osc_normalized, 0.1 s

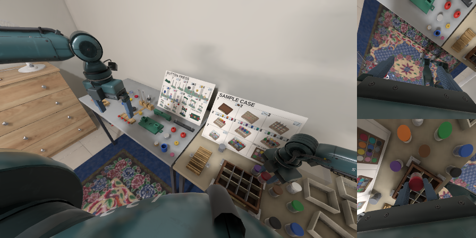R 404 -270 899, -1 0 -100, -91 -42 1, 34. L 373 338 1128, 0 0 -100, 0 -100 0, 110. Base. Head 16 43. Camera 110 23 1406, 71 20 -68, 28 -96 0

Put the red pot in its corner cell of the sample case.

[0.005, 0.008, -0.041, 0.005, 0.002, 0.003, 1.00, 0.000, 0.000, 0.000, 0.000, 0.000, 0.000, -1.00, 0.000, 0.000, 0.000, 0.000, 0.000]
